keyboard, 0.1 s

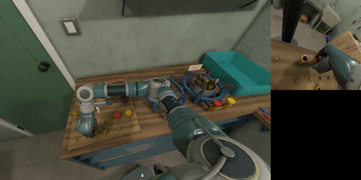R -211 537 186, 0 100 0, -13 0 -99, 5, tips 15 32 124, 16 60 125, 6 44 65, -10 41 58, -21 40 53. Base. Head -28 48. Camera 582, 0 75 67, 100 0 0

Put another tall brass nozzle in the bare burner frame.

> d1 r8 x5
